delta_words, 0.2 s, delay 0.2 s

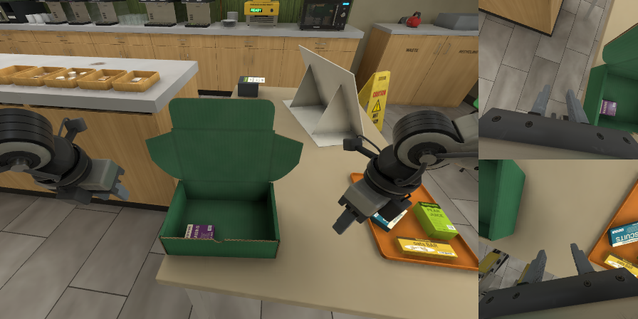R 221 358 236, -8 99 8, 86 3 52, 48. L -267 337 287, 2 93 38, 100 0 -4, 32. Base. Head 0 40. Camera 1241, 0 64 77, 100 0 0

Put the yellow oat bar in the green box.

R right 106 down 10 near 6 tipaway 2 ccw 26 tipleft 1 L right 0 tipaway 0 B500500500
